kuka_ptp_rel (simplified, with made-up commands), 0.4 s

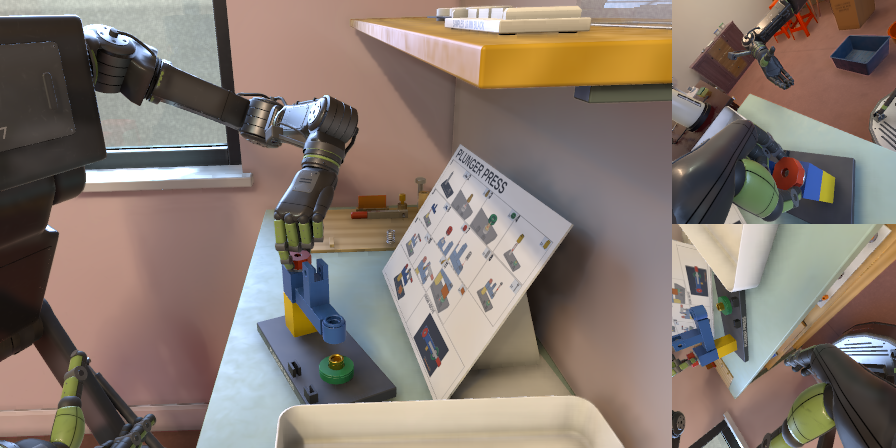R joints 15 32 -10 76 -80 93 -121, 402 -178 102, -37 91 17, 34 30 -89, 96, tips 15 -12 123, 21 106 124, 4 106 125, -13 107 122, -28 104 102. L joints 53 41 -52 91 92 -78 -52, 471 143 150, 0 0 -100, 1 100 0, 20, tips 16 -23 124, 15 -72 125, 6 -45 63, -11 -43 56, -22 -42 51. Torso joints 460. Base. Camera 859 -511 504, -41 83 -37, 90 43 -3

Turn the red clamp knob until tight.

L: PTP_REL {A1 1.95, A2 -2.53, A3 -0.61, A4 -4.56, A5 2.71, A6 -5.09, A7 -9.03}
L: GRIP(23.4)
L: SET_thumb({thumb_x 2.2, thumb_y 23.7, thumb_z 6.2})
L: SET_index({index_x -3.0, index_y -26.5, index_z 7.0})
